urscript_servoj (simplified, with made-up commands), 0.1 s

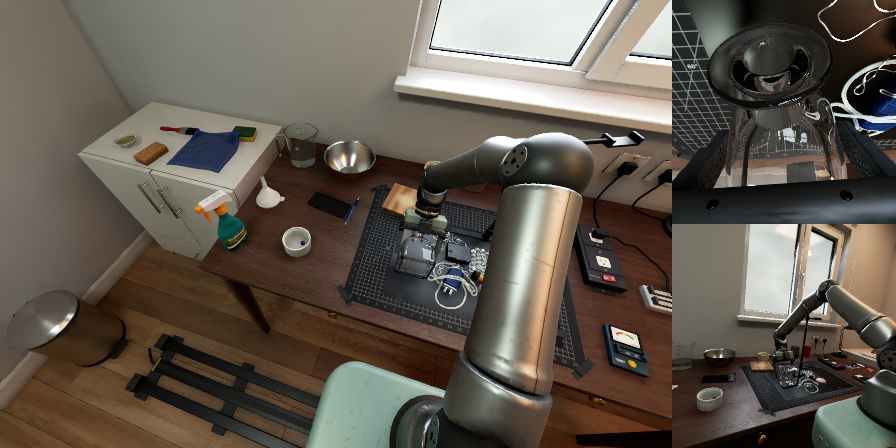R joints 4 52 18 91 -10 71 14, 487 79 63, -53 -3 -85, 6 -100 0, 97. Torso joints 504. Camera 4 173 754, 59 19 -79, 31 -95 0
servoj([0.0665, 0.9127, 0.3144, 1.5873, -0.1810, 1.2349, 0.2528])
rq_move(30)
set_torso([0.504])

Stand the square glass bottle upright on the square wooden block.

servoj([0.0798, 0.7805, 0.3229, 1.6911, -0.1797, 1.1354, 0.2670])
rq_move(70)
